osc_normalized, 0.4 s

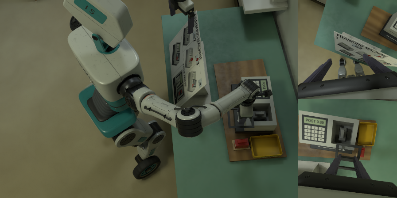R 398 -501 960, 1 0 -100, -59 -81 -1, 49. L 441 -9 1110, 0 0 -100, 0 -100 0, 128. Base. Camera -160 -862 2385, 17 43 -89, 82 -56 -11

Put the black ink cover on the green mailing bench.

[-0.324, 0.088, -0.065, 0.005, 0.000, 0.002, 0.44, 0.000, 0.000, 0.000, 0.000, 0.000, 0.000, -1.00, 0.000, 0.000, 0.000]
